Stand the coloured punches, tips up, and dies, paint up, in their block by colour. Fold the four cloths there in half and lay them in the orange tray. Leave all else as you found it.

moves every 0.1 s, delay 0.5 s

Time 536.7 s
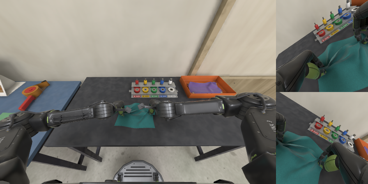C546 R520632325485599500506501600000t516540623i518555624m507545562r490543556l478542551e601572292 L474637326515599499494500400000t515462625i516447626m506456566r490460559l479460553e392587281 E500546

L500500498r500499499
Lr499498499
hold
hold
hold
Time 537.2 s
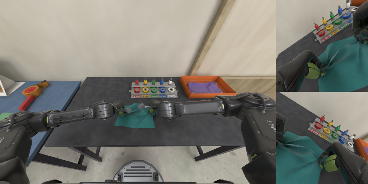C546 R520632325485599500506501600000t516540623i518555624m507545562r490543556l478542551e601572292 L474637325515599499494500400000t515462625i516447626m506455563r490458556l478458551e392587280 E500546

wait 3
L500499498
L500498498
L500497499e500496502
R501499499 L500496500
L500495500
L500494500
R500498498 L500493500
R500497499 L499492500
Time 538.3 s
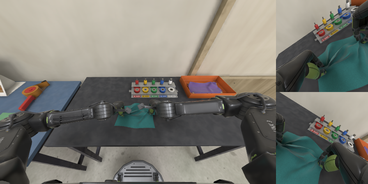C546 R520632325485599500506501600000t516540623i518555624m507545562r490543556l478542551e601572292 L474636325515599499494500400000t515462625i516447626m506455563r489457556l478458551e392586281 E500546

R501495499 L499491499
R501494499 L500491499
R500494499 L500490499
R500493499 L500490500
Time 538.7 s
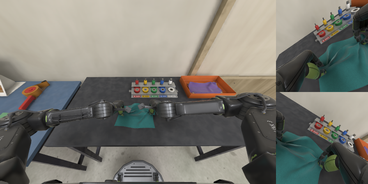C546 R520632324485599500505501600000t516540623i518555624m507545562r490543556l478542551e601572292 L474634325515599499494500400000t515462625i516447626m506455563r489457556l478458551e392585281 E500546

R501492499 L500490500
R501492499 L500490499
R500492499 L500490499
R500493499 L499492499
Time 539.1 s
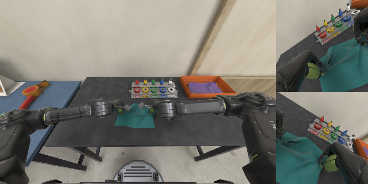C546 R520630325485599500506500600000t516540623i518555624m507545562r490543556l478542551e602571292 L474631325515599499494500400000t515462625i516447626m506455563r489457556l478458551e391583282 E500546

R500494499 L499494500
R501496499 L500496500
hold
hold
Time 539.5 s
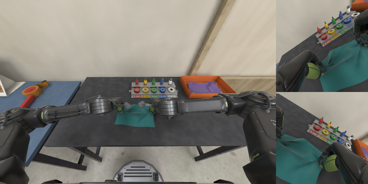C546 R520627325485599500506500600000t516540623i518555624m507545562r490543556l478542551e602569292 L474627325515599499494500400000t515462625i516447626m506455563r489457556l478458551e391582282 E500546

hold
hold
hold
hold
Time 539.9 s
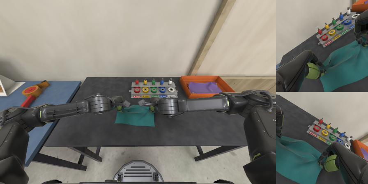C546 R520625324485599500505501600000t516540623i518555624m507545562r490543556l478542551e602568292 L474625326515599499494500400000t515462625i516447626m506455563r489457556l478458551e391581282 E500546

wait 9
R500494499 L500494499
R500488499 L500488499
R500482499 L500483499
R500479499 L500480498e501488505
R500477499 L499478499
R500477499 L499478499
R500477499 L500478499
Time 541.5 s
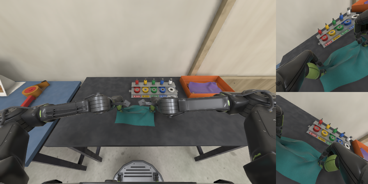C546 R520623324485599500505501600000t516540623i518555624m507545562r490543556l478542551e602567292 L474623326515599499494500400000t515463625i516447626m506455563r489457556l478458551e391580283 E500546

R501478499 L500477499
R502478500 L501478499
R503479501 L502479500
R504479502501499500500 L505479501501499500500
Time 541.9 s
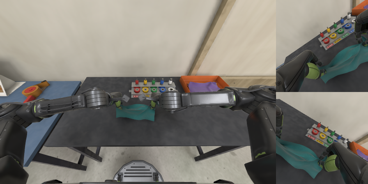C546 R520614325485599501506500600000t516540623i518555624m507545562r490543556l478542551e603562293 L473614326515599499494500400000t515463625i516447626m506455563r489457556l478458551e391575284 E500546

R506479503502499500500 L506479502502498500500
R508480504503499500500 L508480503502498500500
R510481505503498500500 L508481504502498501500
R510481505503498500500 L509481504503498500500
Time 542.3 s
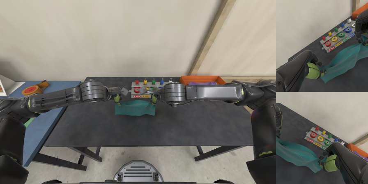C546 R521605325485599500506500600000t516540623i518555624m507545562r490543556l478542551e603557293 L474605326515599499494500400000t515463625i516447626m506455563r489457556l478458551e391571286 E500546

R510481505502498500500 L509481504503498500500e511488510
R509480505502498500500 L509480504503499500500
R509481505503499500500 L508481503502499500500
R507485504502499500500 L507485502502499500500
